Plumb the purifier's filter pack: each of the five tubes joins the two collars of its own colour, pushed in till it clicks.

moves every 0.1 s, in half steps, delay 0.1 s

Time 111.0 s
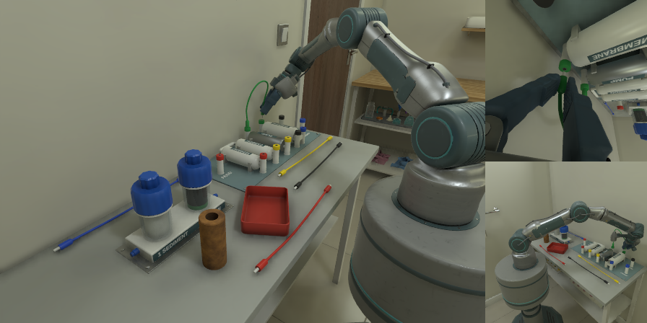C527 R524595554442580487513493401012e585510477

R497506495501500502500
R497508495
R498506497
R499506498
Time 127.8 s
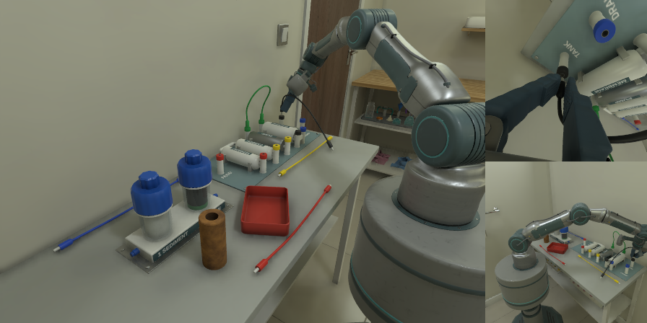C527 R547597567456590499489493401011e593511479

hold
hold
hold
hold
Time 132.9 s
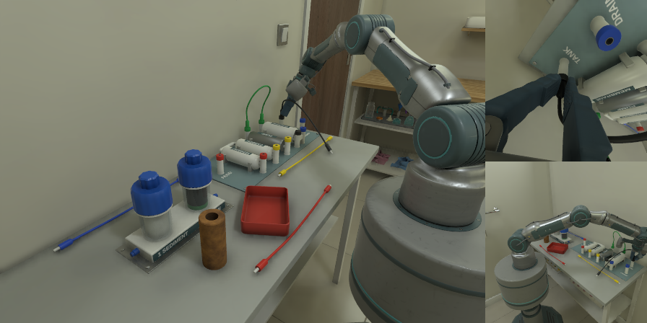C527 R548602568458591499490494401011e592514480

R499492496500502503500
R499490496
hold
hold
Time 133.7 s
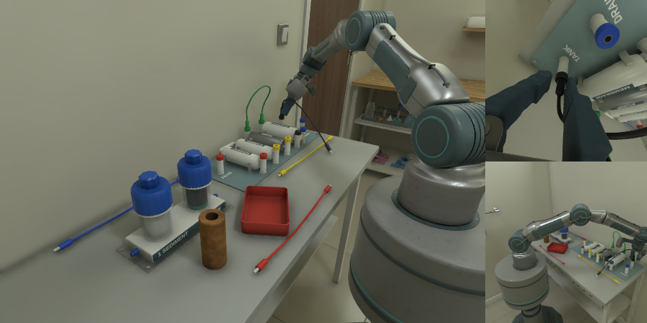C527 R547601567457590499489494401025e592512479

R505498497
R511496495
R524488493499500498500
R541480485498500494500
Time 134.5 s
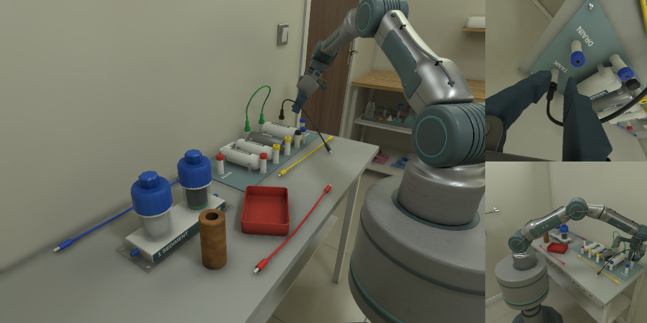C527 R563596559467594498486493401044e597499473

R577500408487504472500
R576506404483504473500
R575510402480502475500
R571512400475502476500
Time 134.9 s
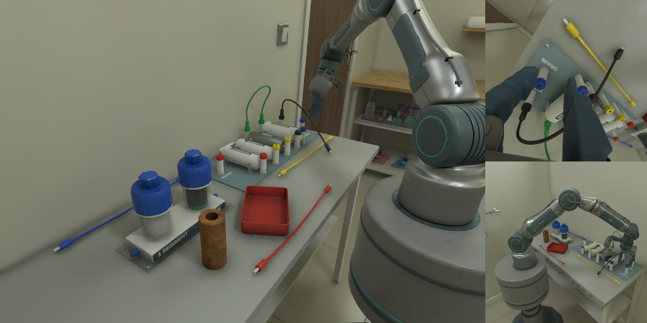C527 R579598540483598489481486403048e600488465

R566512396472502478500
R562510394469502478500
R561508393469500481500
R560508391467500482500
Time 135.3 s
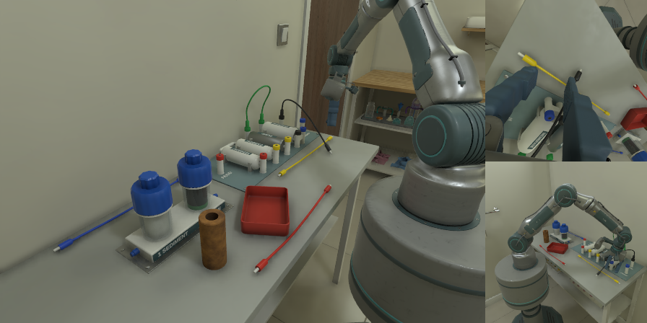C527 R592600520497596471476471407048e602484462

R554510400466500483500
R541516414467500484500
R525518438471500487500
R509516461479500491500
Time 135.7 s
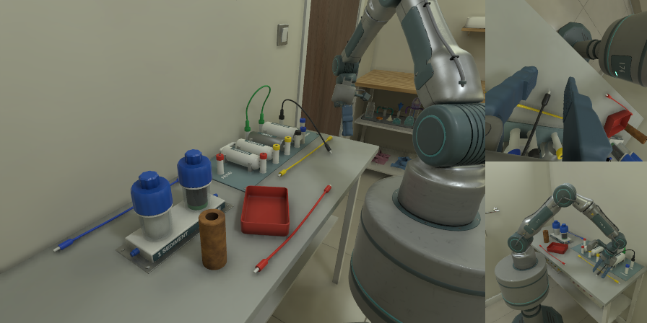C527 R601603503506587451472455415048e603485463

R502510482485500493500
hold
hold
hold
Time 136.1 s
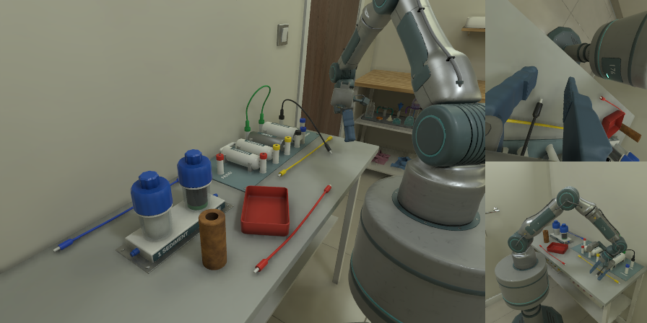C527 R601605501508584446471450419048e602488466

R488504504501500502479
R477514512504502502500
R460526524504502502500
R452530532505504504500
R455528530505504504500
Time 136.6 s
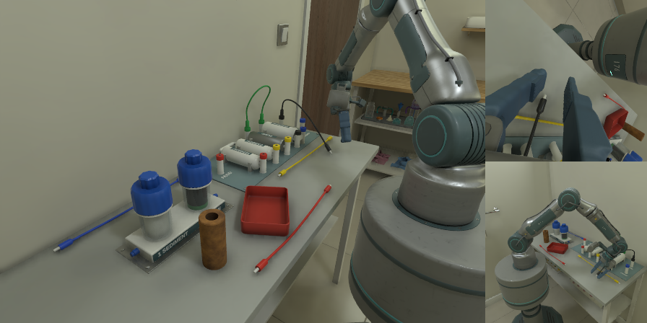C527 R595609505507585447470451418027e599493469

R468520521
R483508507504500502500
R491502501
hold
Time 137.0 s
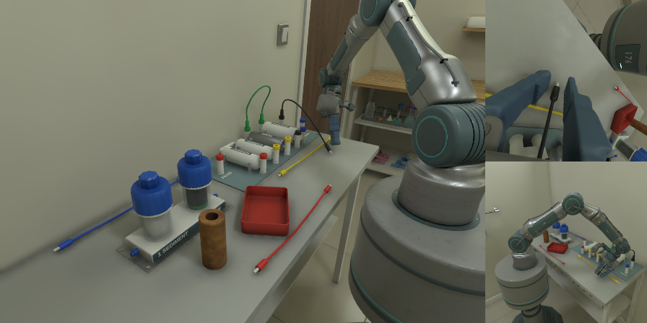C527 R590613509505586449470452417027e597495471

hold
hold
R496500498496496498500
R492502499494492495500
R483508500489488491500
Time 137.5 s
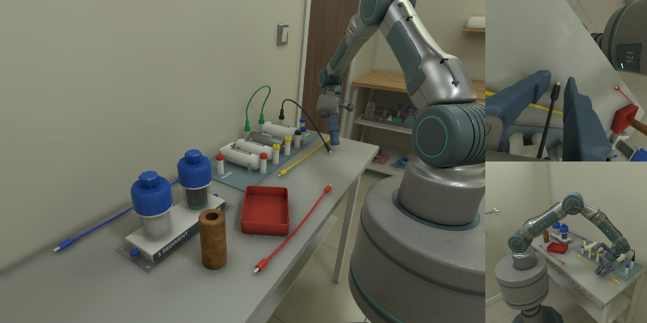C527 R589613509506585448471451417027e596497472

R478510501487484489500
R477514499490488493500
R479514498495492496500
R486508498
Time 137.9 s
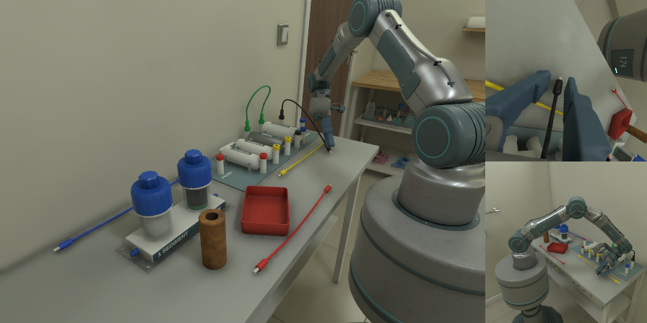C527 R585616509515581443475447419027e590504475

R490506500
hold
hold
R498500497500500500500
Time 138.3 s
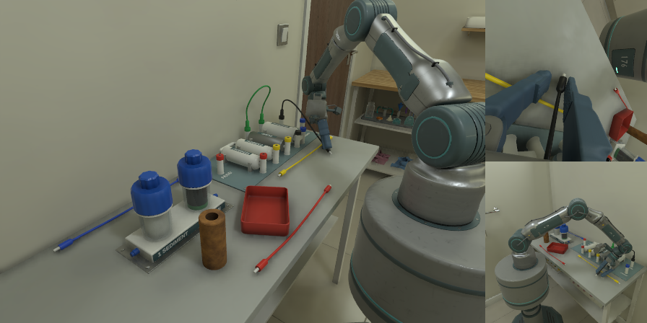C527 R583617510516580443476447419026e589505475

R498500497500500500473
hold
hold
hold
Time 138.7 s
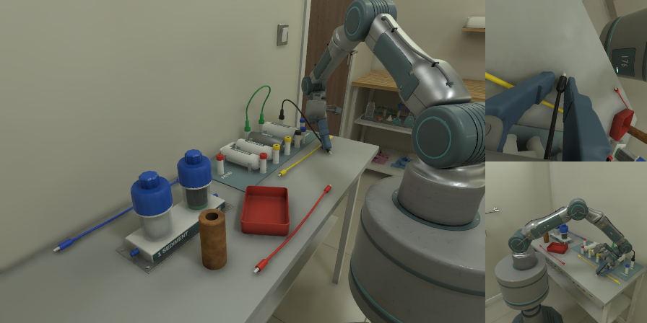C527 R583617510517580443476447419013e589505475

hold
hold
hold
hold
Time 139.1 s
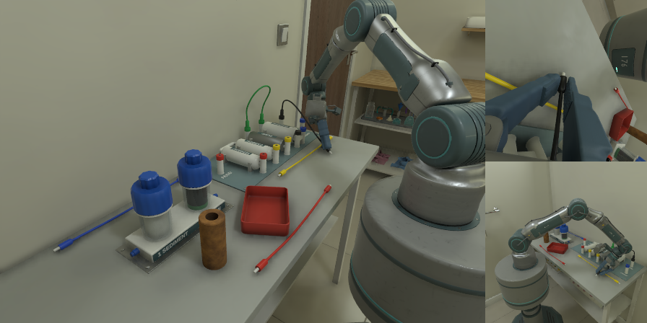C527 R583617509516580443476447419011e589505475

R499490498505500504500
R496480498510498507500
R490464500517496513500
R483456500522496516500
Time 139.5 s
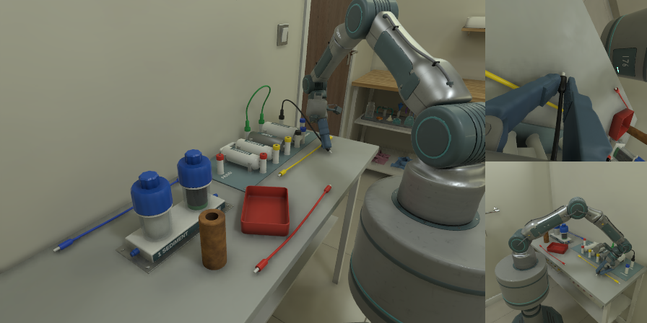C527 R583615510514583446478450416011e590499472

R476450500526496523500
R469448498527494525500
R464446498529494526500
R459446498529494526500
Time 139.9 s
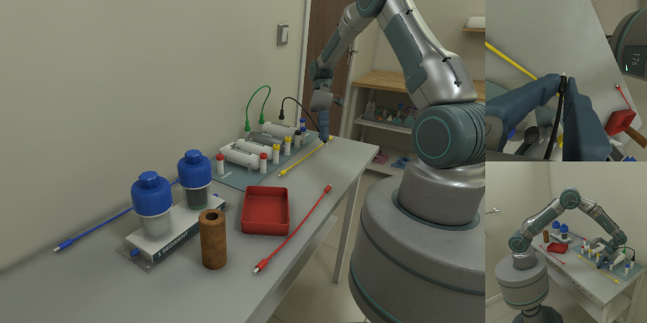C527 R578605510502593462489463408011e593484461

R459446498527494527500
R457444499525492529500
R456442500524492530500
R454442501522492531500
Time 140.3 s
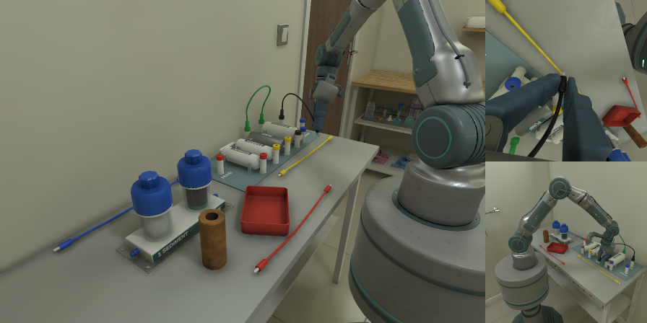C527 R569595510485597480499480402011e596473449

R458448503518492532500
R462456505515492531500
R471470508510494525500
R480482507506496515500
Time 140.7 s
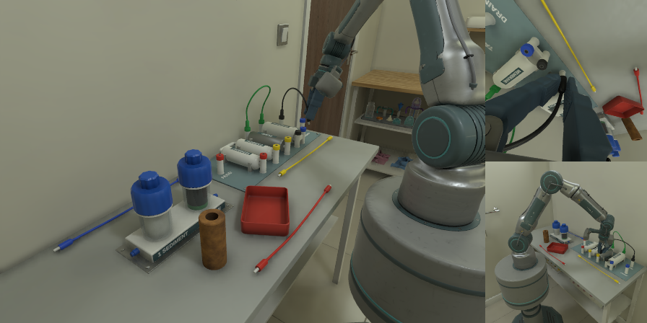C527 R561585511466594490508493401011e599468443

R491492504503498508500
R496496501
hold
hold
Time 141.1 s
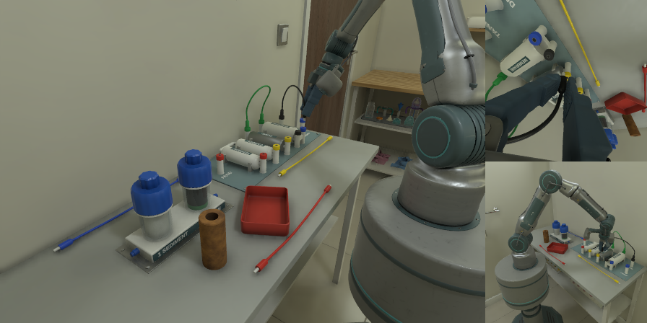C527 R559584512462592491509495401011e599469443

hold
hold
R499498496
hold
R500498497
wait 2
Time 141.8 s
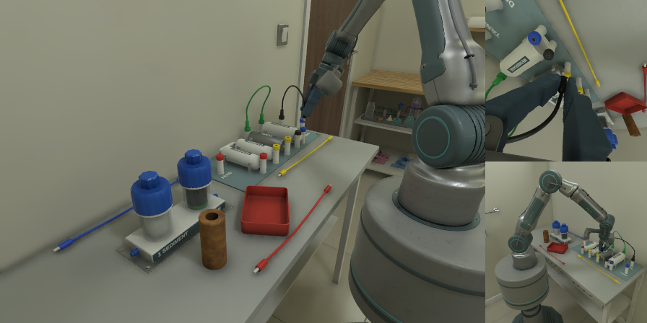C527 R559584512462592491509495401011e599469443

hold
R496504505501500502500
R495512513501500504500
R493524527499500508500
R491532536499500508500
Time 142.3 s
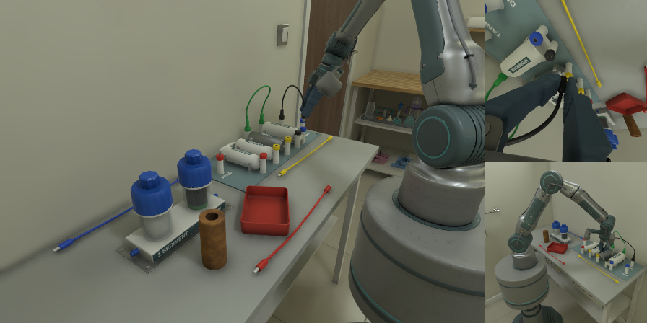C527 R558586514460591491510495401011e599471447

R490538537499500508500
R489538530
R494530519501502504500
R497520507
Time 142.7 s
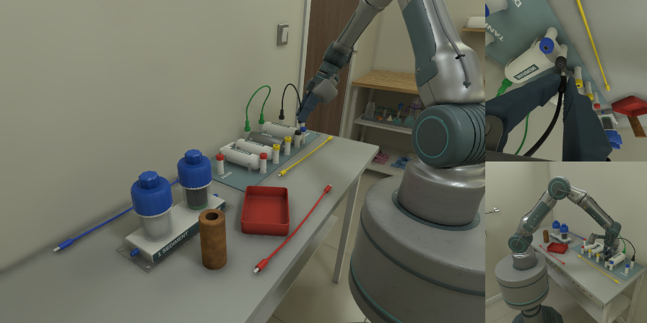C527 R556594521456589490510494401011e598478455

hold
R499500498
hold
hold
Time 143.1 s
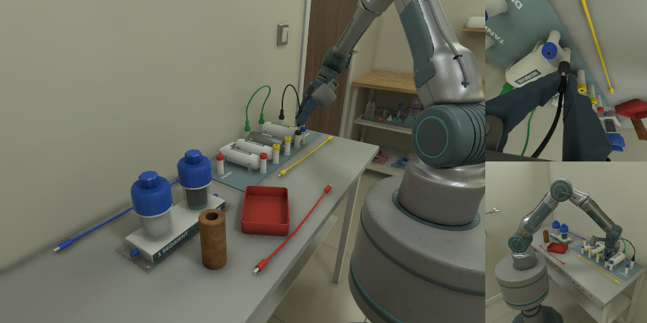C527 R556596522455589490509494401011e598479456

hold
R502500496498502501500
R502502496496502505500
R502504496
R502504499
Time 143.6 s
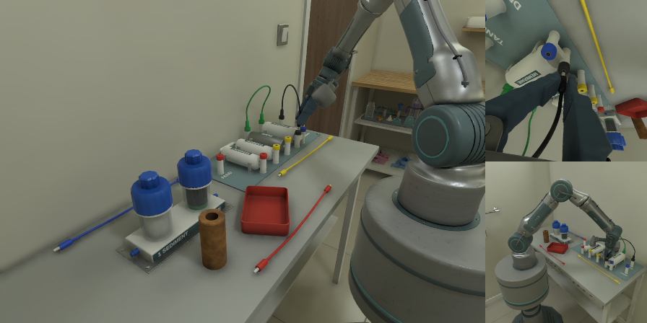C527 R557597522453588489509492401011e599480457

R499506498
R499510498
R498512497
R500512497
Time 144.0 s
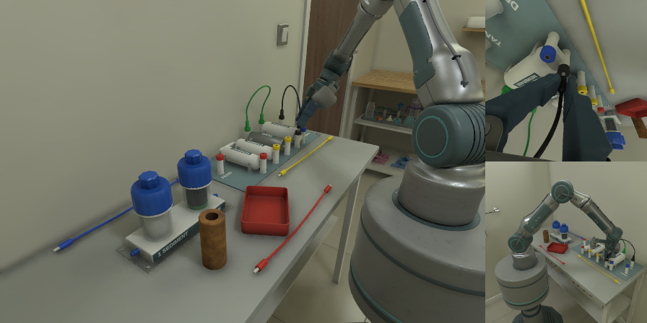C527 R557599522453587489509492401011e599481458

hold
hold
R499504498
hold
hold
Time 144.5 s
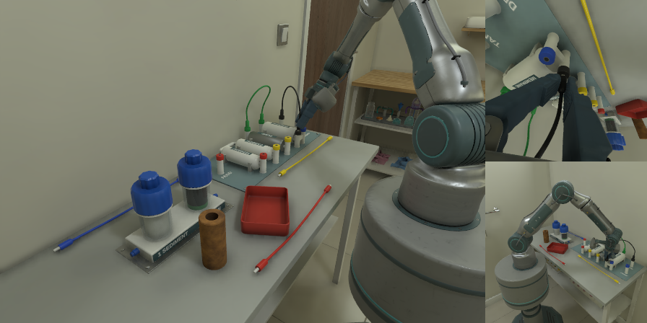C527 R557600522452587489509492401011e599481459

R498510497
R498516497500500497500
R497522495
R495528496
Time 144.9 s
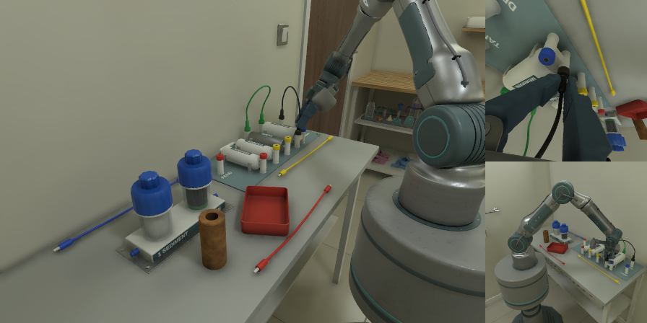C527 R557600522453588490509493401011e598481459

R495532496
R495530496498500497500
R495532496
hold
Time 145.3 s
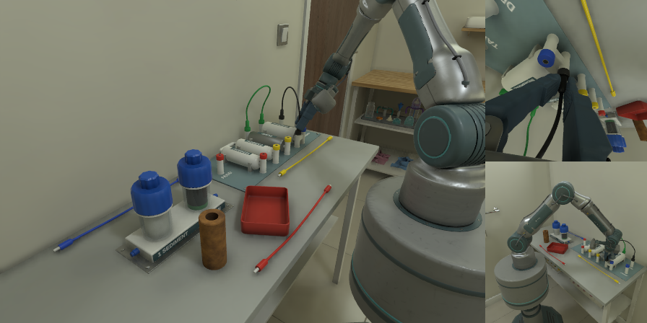C527 R556601522453587489509492401011e598482460

hold
R497522495500500497500
R498512497
R500502497500500500500
R500494497
R500492497
